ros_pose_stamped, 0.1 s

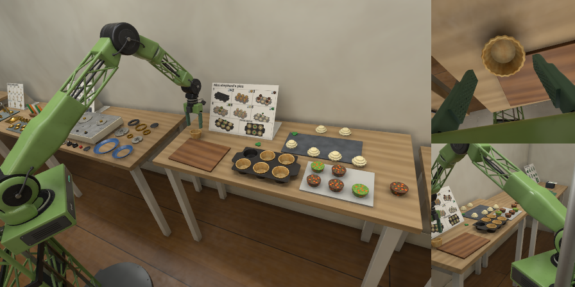R 876 273 85, -21 -10 -97, 43 -90 0, 84. Base. Camera 463 -936 822, 32 75 -58, 84 -50 -18
pose: {position: {x: 0.8763, y: 0.2732, z: 0.0849}, orientation: {x: 0.968, y: 0.219, z: -0.115, w: 0.027}}
gripper: {position: 0.0840}
base: {forward: 0.0000, left: 0.0000, turn_left: 0.000}

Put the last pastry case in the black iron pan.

pose: {position: {x: 0.8760, y: 0.2727, z: 0.0793}, orientation: {x: 0.968, y: 0.219, z: -0.118, w: 0.027}}
gripper: {position: 0.0900}
base: {forward: -0.0001, left: 0.0001, turn_left: 0.000}
